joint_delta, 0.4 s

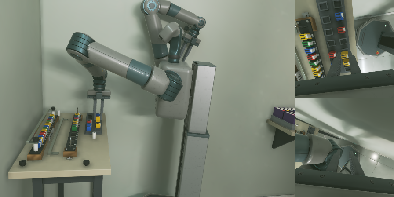R joints 155 -8 16 132 9 92 77, -7 -305 416, 33 -6 -94, -83 -50 -26, 30. L joints 114 17 -118 122 -80 61 23, 457 38 61, 0 0 -100, -96 -28 0, 24. Torso joints 686. Base. Camera 106 1353 545, 5 -97 -25, -99 -8 9

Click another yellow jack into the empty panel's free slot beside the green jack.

R499500500500500500500500 L531620496511523511389476 B500500500
